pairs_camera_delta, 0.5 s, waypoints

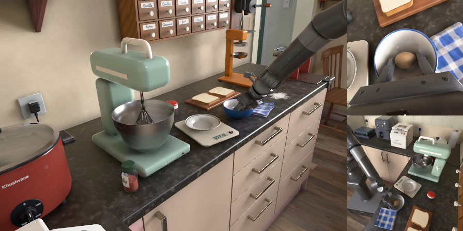R 286 -24 1146, -35 52 78, 78 -29 55, 60. Camera 510, -4 -90 -43

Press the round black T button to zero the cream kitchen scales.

position x=-5 y=-36 z=-41 rotation rx=+0.0 ry=-2.2 rz=-1.0 grip=-40
